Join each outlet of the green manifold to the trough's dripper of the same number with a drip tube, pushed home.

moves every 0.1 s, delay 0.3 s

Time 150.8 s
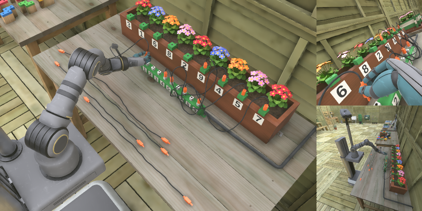C552 R487731503545525586589496455007t513526605i517546606m504545606e441667419

R501512497
R500511499498500495500
R501511499
R501511499
hold
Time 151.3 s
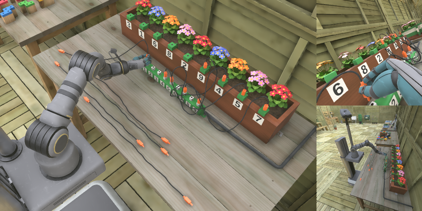C552 R487735502549522585587482455007t513526605i517546606m504545606e439673422

hold
R500502499
Rt500517494i500489496
Rt500518493i500488495m500492496
Rt501520493i499487495
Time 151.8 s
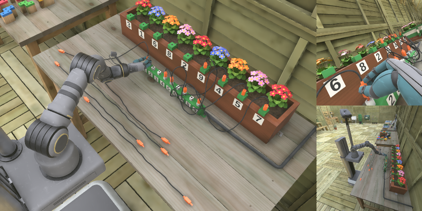C552 R487738502549522584587480455007t514527605i517546606m504545606e439676423

hold
hold
R499503501498500497500t502528488i499481491m502489494
R498506502495500492500t502532485i499478489m502487493
R497509503494500489500t502532484i499477489
